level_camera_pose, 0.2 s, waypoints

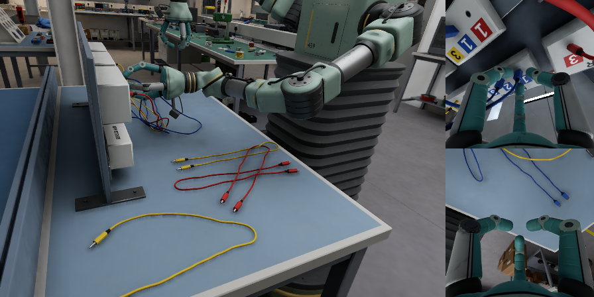R -147 154 1055, 0 100 0, -43 0 90, 26, tips 0 -21 132, 18 10 133, -18 10 133. L -237 209 751, -94 0 -33, 33 -4 -94, 27, tips 0 21 146, 19 -11 146, -18 -11 147. Base. Camera 384, 4 46 89, 100 -8 0
R463539514500600500457500590026t500500500i500500500m500500500 L441552438406500467533496406027t500500500i500500500m500500500 B500500500

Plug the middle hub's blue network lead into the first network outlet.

R463538514500600500457500590026t500499500 L444552439406500467533496406026i499500500
